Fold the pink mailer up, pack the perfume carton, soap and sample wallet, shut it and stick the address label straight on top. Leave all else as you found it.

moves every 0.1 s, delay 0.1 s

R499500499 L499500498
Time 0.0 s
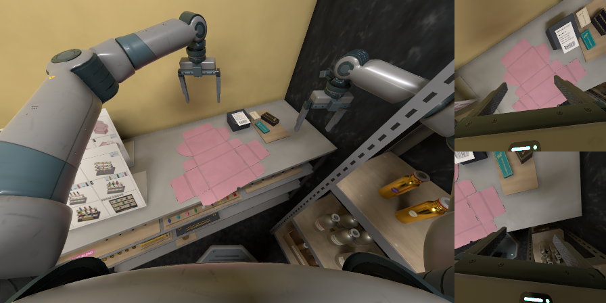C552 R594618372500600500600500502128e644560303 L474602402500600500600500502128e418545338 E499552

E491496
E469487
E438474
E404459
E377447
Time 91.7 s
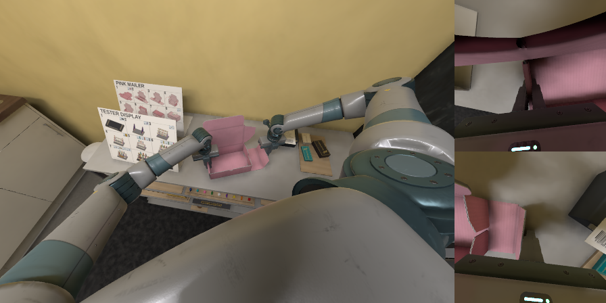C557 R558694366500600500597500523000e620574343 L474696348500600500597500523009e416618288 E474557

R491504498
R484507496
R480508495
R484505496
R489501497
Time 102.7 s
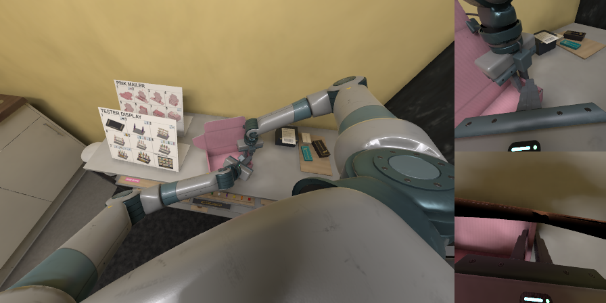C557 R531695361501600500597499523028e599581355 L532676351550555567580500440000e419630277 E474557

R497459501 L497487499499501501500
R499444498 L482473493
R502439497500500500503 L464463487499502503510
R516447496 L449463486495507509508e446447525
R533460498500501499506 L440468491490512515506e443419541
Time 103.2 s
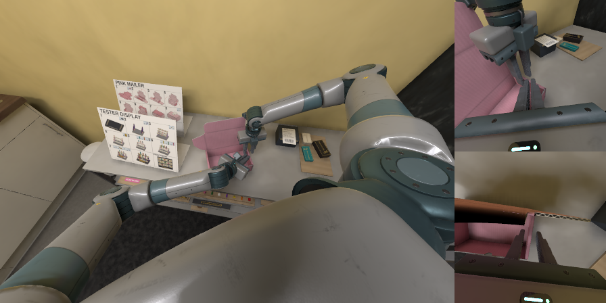C557 R531676361500600500597499523031e604571354 L525666347550557565579501439009e413626277 E474557

R553479502 L436472495487515520500e447399547
R565495506499502500506 L435474495485516522505e455391542
R573504508 L434473494485517523500e464389533
R574506508500502500506 L433471493485517522506e472390524
R573506508 L432471493485517522500e481396516
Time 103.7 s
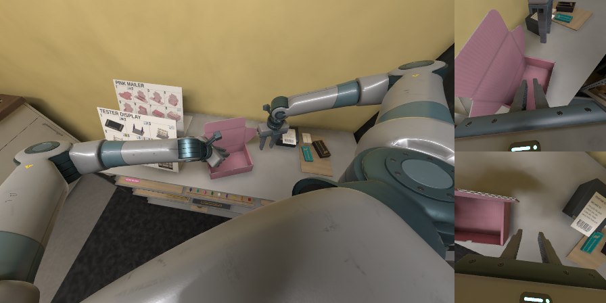C557 R556669363500600500598500521049e625562341 L497653345541581541561509421023e391587293 E474557

R572507508501502500506 L431472497485517523506e491407511
R572507509 L436475511484517524500e507425513
R572507509500502500506 L444479526483518525506
R571506509 L460486541484518524500
R569506509500502499506 L473493550485516521500
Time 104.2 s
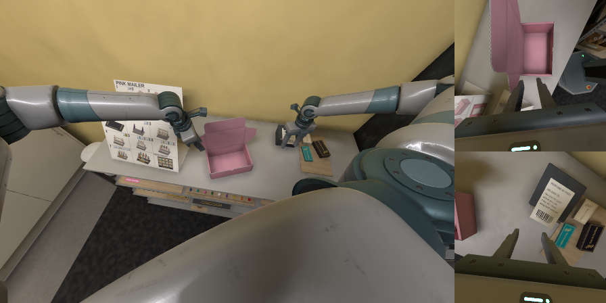C557 R591672368500600500598500518061e643557321 L468642352513599510532505405034e392547302 E474557

R569506509 L486498540490511515500
R570506509501502499506
R572505508 L497500505499502503500
R571504508501502500506
R572505508
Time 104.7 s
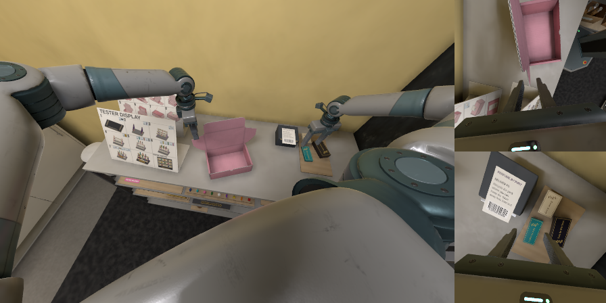C557 R619674372500600500599500516079e647554312 L464641362500600500522500402034e403547308 E474557

R571506510500502500500
R553505507
R528503503
hold
hold
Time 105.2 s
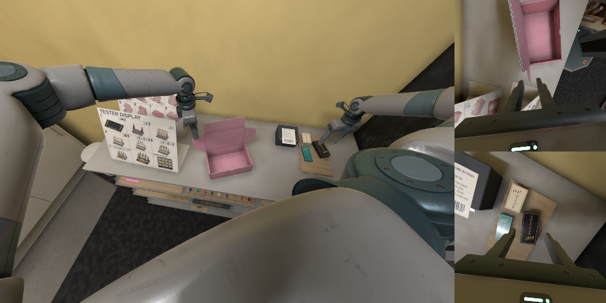C557 R642676375499600499599501514079e648554310 L464641362500600500522500402034e403547308 E474557

hold
hold
hold
hold
R500500498 L501500498
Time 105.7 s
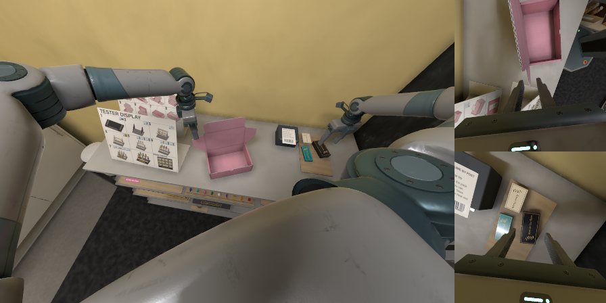C557 R643676375500600500599500514079e648554310 L464641362500600500522500402034e404547308 E474557

L500500497
hold
hold
hold
R498516498501498500500
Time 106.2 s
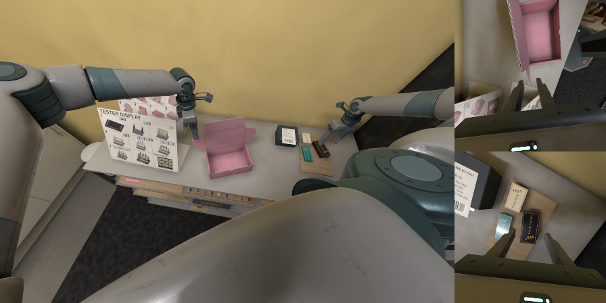C557 R643676375500600500599500514079e649554310 L464641362500600500522500402034e404547308 E474557

R497531498501497500500
R497538498500497499500
R498533499
R499528499
R500524498
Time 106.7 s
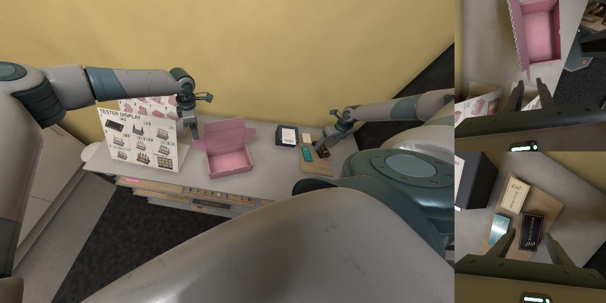C557 R642689375500600500599500517079e644559317 L464641362500600500522500402034e404547308 E474557

R500516498
Re495502508
hold
hold
hold
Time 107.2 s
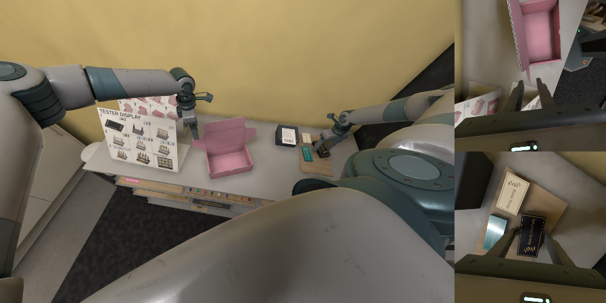C557 R642693375501600500599499517079e642560320 L464641362500600500522500402034e404547308 E474557

R499500498500500500472
hold
hold
hold
hold
R499500499500500500496
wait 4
R499499498
hold
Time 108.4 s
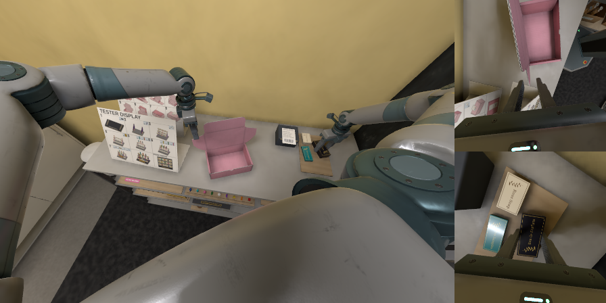C557 R642693375500600500599500517054e642560320 L464641362500600500522500402034e404547308 E474557

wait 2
R499475499
R497451499
R490435497
R478438494
R459456492500499501500
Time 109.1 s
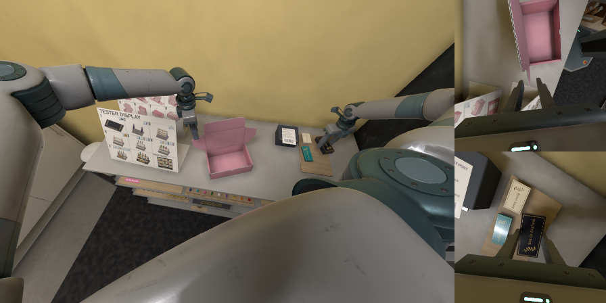C557 R640677375501600500599499517054e649554309 L464641362500600500522500402034e404547308 E474557

R443475491
R432490490
R429497490500499500500
R429499488
R429500488
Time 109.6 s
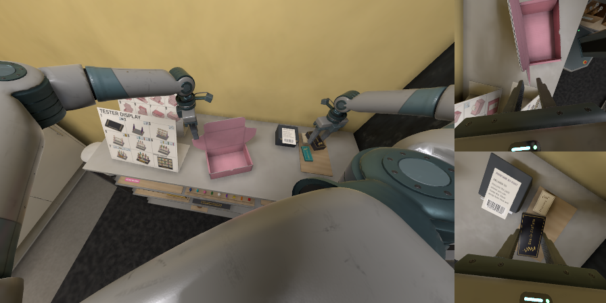C557 R614668371501600500598499518054e648553310 L464641362500600500522500402034e404547308 E474557

R429500487500499501500
R429499488
R429500488e477509536
R429500489499499500500
R429499489
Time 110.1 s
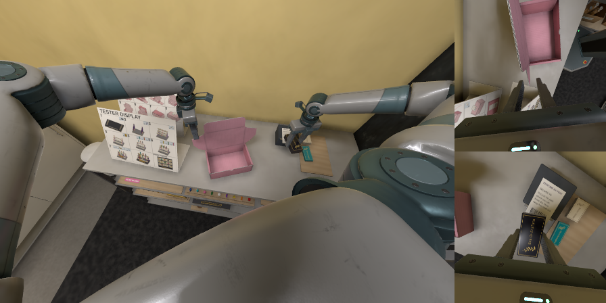C557 R583668366501600500598499519054e640557324 L464641362500600500522500402034e404547308 E474557

R430499488
R430499488500499501500e461511541
R429499488e456511542
R429499489e452510542
R429500489500499500500
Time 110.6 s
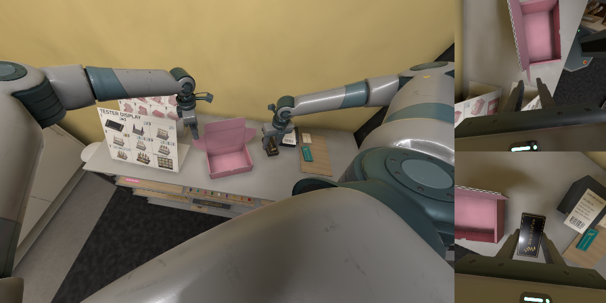C557 R552668362500600500598500520054e622563343 L464641362500600500522500402034e404547308 E474557

R430500488
R431501488500499501500
R437509489500499501500
R446517491e447517523
R465516493
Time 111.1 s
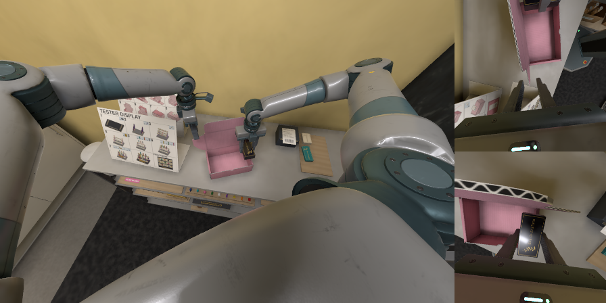C557 R522669357501600500598500522054e598570357 L465641362500600500522500402034e405547308 E474557

hold
hold
hold
hold
hold
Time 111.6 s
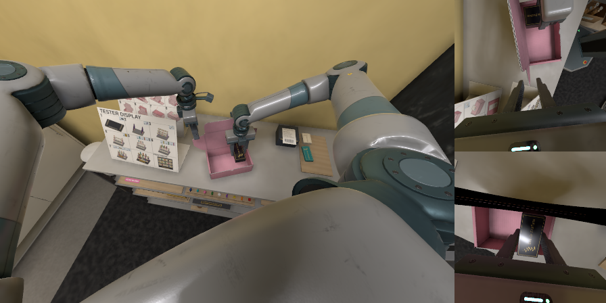C557 R516672356500600500598500522054e594571359 L465641362500600500522500402034e404547308 E474557

R499519500
R499537500501499500500
R500551500
R500550501e486525498 L500500499
R500540502
